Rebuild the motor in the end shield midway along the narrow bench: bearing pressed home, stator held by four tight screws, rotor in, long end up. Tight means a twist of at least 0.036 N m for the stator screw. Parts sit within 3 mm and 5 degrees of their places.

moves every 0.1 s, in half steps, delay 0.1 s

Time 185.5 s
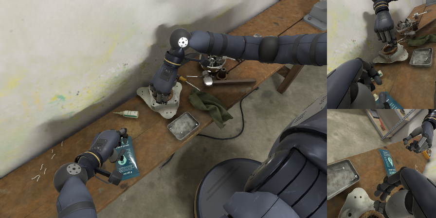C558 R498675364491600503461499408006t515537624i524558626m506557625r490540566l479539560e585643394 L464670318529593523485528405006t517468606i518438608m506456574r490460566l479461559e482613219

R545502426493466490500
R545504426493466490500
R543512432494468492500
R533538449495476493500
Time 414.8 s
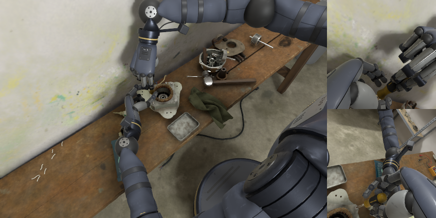C558 R484652370498600503463502407014t514532625i524561626m506560626r490542557l478541551e568604399 L482663369571506571571503429028t515475624i524431625m507431625r490459566l479461559e495656244

R504502500496590502500t503513496i499493498e562476563
R504502498499586503500
R504502498499578503500
R504502498497572503500i499492498
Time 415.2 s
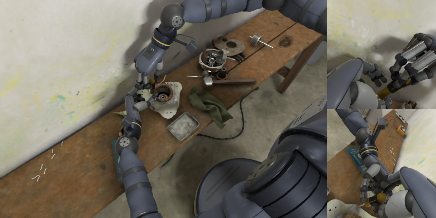C558 R484652370499600503416501446013t515532625i524561626m506560625r490543556l478542551e578597410 L482663369571506571571503429028t515475624i524431625m507431625r490459566l479461560e495656244

R504502498497572503500e511482511
R503502497498574501500e503518501 Le501498502
R501502497498578501500e492548492
R498502496499586503500e479546481
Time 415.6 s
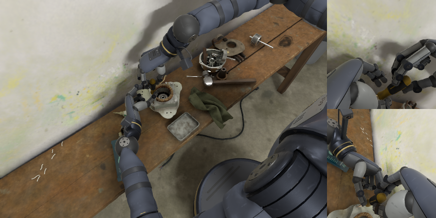C558 R485652369498600502400498497013t515532625i525561626m506560625r490543556l478542551e579599410 L482663369571506571571503429028t515475624i524431625m507431625r490459566l479461560e495656244

R498502496499598503500
R497502497498606501500
R496502495498610501500
R496502495498612501500e427500420
